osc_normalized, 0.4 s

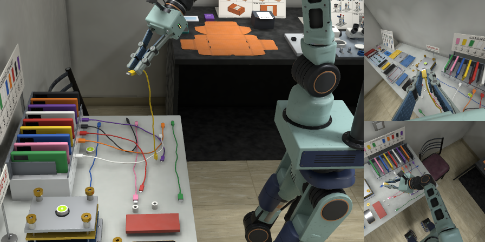R 548 27 435, 55 56 -62, 72 -70 0, 15. Base. Camera 532 1285 1041, -8 -84 -53, -100 7 4

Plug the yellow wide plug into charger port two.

[0.007, -0.141, 0.307, -0.001, -0.007, -0.067, 1.00, 0.000, 0.000, 0.000]
